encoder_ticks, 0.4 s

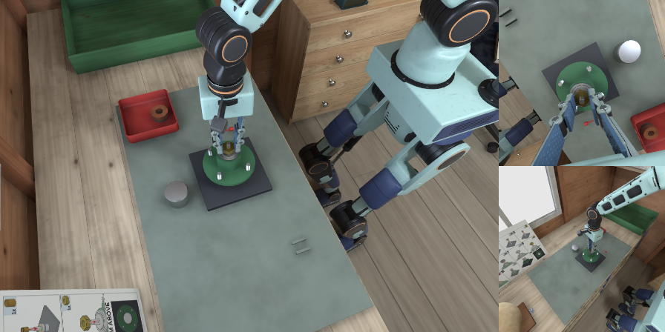R joints 13 34 18 102 -14 47 -66, 527 11 144, 0 0 -100, 98 -20 0, 26. Torso joints 364. Base. Camera 651 424 748, -21 -48 -85, -93 35 3
2194,2432,2258,3205,1890,2579,1295,26,364,0,0,2048

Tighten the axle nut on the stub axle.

2082,2418,2110,3208,2001,2567,1819,16,364,0,0,2048
